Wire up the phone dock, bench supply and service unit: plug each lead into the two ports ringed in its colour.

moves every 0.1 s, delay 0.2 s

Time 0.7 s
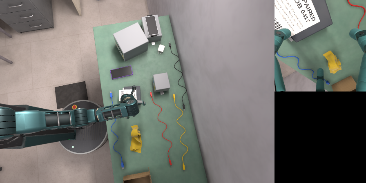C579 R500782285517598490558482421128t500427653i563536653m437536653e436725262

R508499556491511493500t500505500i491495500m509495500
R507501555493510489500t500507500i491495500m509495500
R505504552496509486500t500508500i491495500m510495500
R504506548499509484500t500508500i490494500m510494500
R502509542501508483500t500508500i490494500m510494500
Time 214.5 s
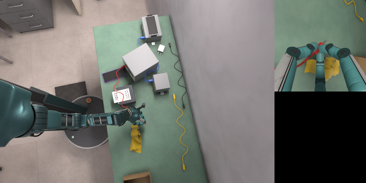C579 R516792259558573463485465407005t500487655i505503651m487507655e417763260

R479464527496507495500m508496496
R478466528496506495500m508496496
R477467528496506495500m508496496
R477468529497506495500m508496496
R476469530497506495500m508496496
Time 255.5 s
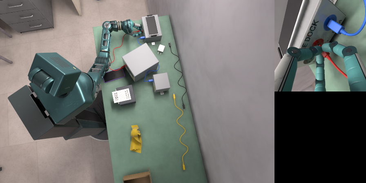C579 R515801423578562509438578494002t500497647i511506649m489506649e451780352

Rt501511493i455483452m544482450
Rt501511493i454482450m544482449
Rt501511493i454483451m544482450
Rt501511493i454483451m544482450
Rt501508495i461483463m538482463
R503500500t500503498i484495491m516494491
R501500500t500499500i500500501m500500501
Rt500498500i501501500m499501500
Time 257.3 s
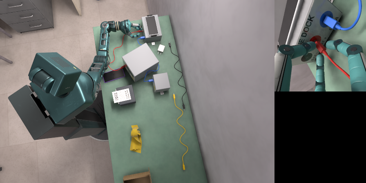C579 R512803424581558506442582496027t500480652i520512652m480511652e449778354

R498500500m500500501
R500500500500500500500
hold
Rt500502501i497498500m502499500
R501501500t500504501i495497500m505497500
Rt500504500
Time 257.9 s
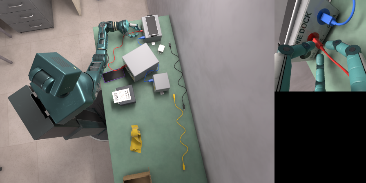C579 R510803424584554505446584497026t500479652i519511653m481511653e448776355

R501501500t500506500i495497500m505497500
Rt500506500i495497500m505497500
Rt500503500i499499500m505497500
Rt500499499m505497499
Rm505497500
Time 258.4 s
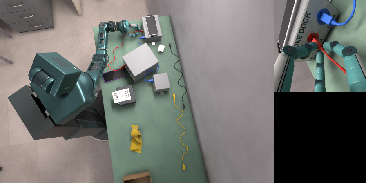C579 R510803424584555505446584497014t500484653i514508653m487507653e448776355

Rm505497500
Rm505497500
Rt500505498i493496496m505497496
R501500500t500506497i490495495m507496494
R504500501t500507497i489494494m508496494
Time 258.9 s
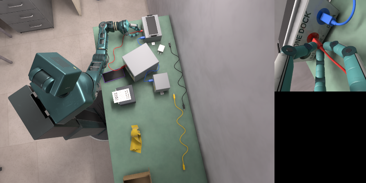C579 R510803424584555505446584497011t500483652i514508653m493504654e448776355

R506500501t500507497i489494495m508495495
R508499501t500505498i492495496m505497497
R510499502i491495496m506497497
R512500502t500505498i490494495m507496496
R513500502t500504499i491495496m505497497
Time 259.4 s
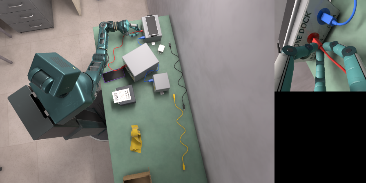C579 R510803424584555505445584497007t500486651i513508652m494503651e448776356

R512499501
R510498501
R509500502
hold
R509501501
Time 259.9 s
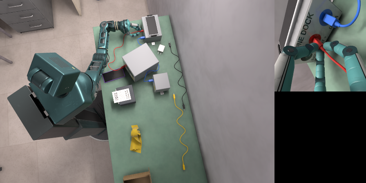C579 R512803424583555505445584497007t500487651i514508652m495503651e449775356

R509502501
R509501500
hold
hold
R509501501
hold
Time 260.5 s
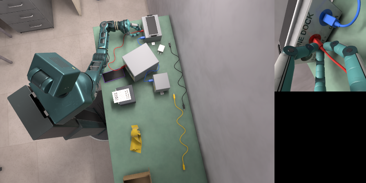C579 R512803424584555505445584497007t500487651i514508652m495503651e449775356

hold
R505501500
R501501499
R499501499
R498501499
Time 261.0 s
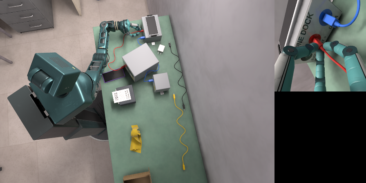C579 R512803424584555505445584497007t500486652i514508652m495503651e449775356

Ri490494496m506496497
R498500500t500506497i489494495m507496496
Rt500507497i489493494m508495495
Rt500508496i487493493m509495494
R499500500
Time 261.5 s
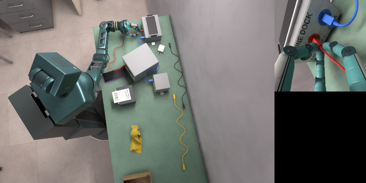C579 R511803424584554505446584497006t500486652i512507653m496503651e449776356

R500500500t500504497i492495495m503498497
Rt500497499i500500498m493504500
R501500500t500493501i506503500m486508502
Rt500492502i507504500m485509503
Ri507504500m489506502
Rt500498500i503502500m495503501
R498498499
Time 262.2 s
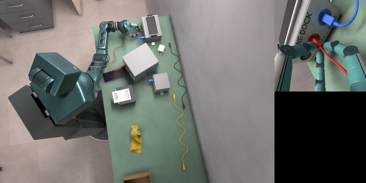C579 R511803424584555505446584497020t500480652i516509652m486508652e449776356

R496496499
R493494499
R490491499
R486488499
R485486499
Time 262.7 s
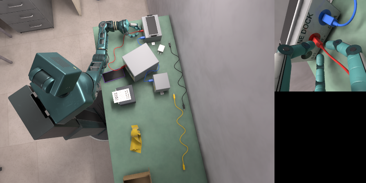C579 R509802424584555505445584497027t500478652i519511652m481511653e448777355

R486486499
R488489499
R493494499
hold
hold
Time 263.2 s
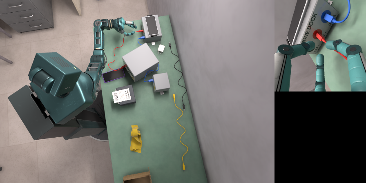C579 R502795424584555505445584497027t500478652i519511652m481511653e444778354

hold
R500498500
R500493500e500493501
R500487500e500485501
R500480500e500479501
R500476500e500478501
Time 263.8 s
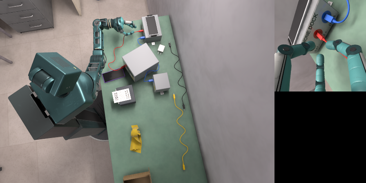C579 R502793423584555505446584497027t500478652i519511652m481511653e444777354

R500473500e500478501
R500474500e500478500
R500477500e500478500
R500478499e500478500
R500479499e500478500
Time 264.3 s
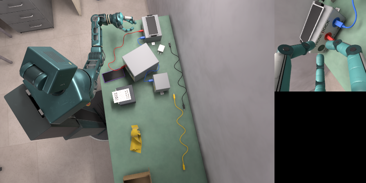C579 R502781424584555505445584497027t500478652i519511652m481511653e444765354

R500478500e500478501
R500479500e500478501
R501478500e500478501
R501479500e500478500
R500480500e500478500
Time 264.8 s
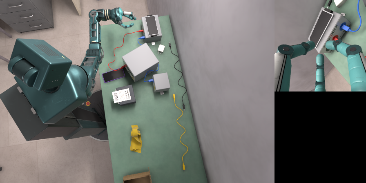C579 R501769424584555505446584497027t500478652i519511652m481511653e444753354

R500484500e500478500
R500491500e500485500
hold
hold
R500499500
